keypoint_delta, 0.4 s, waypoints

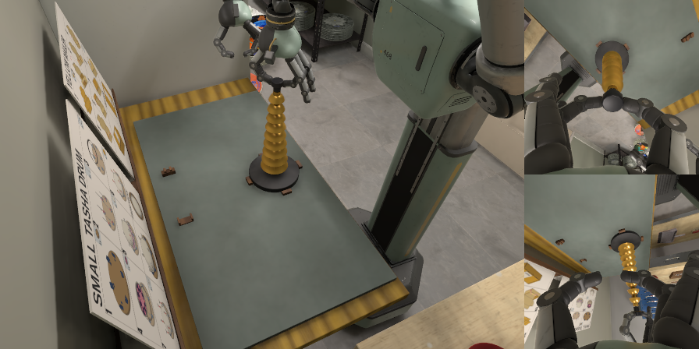R -65 523 930, 9 85 -52, 99 -1 15, 24, tips 0 -22 129, 23 102 129, 0 20 130, -23 102 129. L 38 477 721, 0 100 0, -94 0 35, 22, tips 0 22 128, 23 -78 145, 0 -18 130, -23 -78 145. Base. Camera 1680, 0 74 67, 100 0 0

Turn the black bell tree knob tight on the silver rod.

R499500499496501500505501501t500500500i500500500m500501501r500500500 L498500496528500513470500490t500488494i500499500m500519490r500500500 B500499500
